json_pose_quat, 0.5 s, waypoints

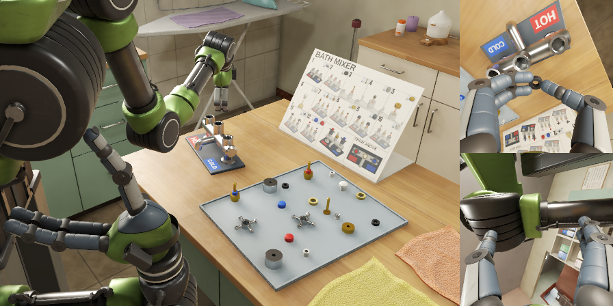R 76 -219 1363, -72 3 69, -69 2 -72, 126, tips 0 -75 146, 12 74 147, -12 74 147. L 348 663 1002, 0 -2 -100, 22 97 -2, 11, tips 0 15 129, 12 -13 131, -12 -13 130. Base. Camera 220 -660 1666, 10 84 -53, 99 -11 0
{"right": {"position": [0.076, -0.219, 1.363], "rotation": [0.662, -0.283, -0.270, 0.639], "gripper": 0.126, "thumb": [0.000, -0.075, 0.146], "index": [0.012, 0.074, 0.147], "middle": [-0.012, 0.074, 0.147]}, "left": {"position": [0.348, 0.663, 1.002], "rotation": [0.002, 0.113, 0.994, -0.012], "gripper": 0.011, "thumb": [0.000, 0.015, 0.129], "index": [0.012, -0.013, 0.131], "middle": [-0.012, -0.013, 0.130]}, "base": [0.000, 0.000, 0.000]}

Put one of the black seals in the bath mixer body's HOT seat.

{"right": {"rotation": [0.662, -0.282, -0.270, 0.639]}, "left": {"position": [0.306, 0.710, 0.978], "rotation": [-0.003, 0.082, 0.997, -0.009], "gripper": 0.000, "thumb": [0.000, 0.012, 0.128], "index": [0.012, -0.010, 0.129], "middle": [-0.012, -0.010, 0.128]}}
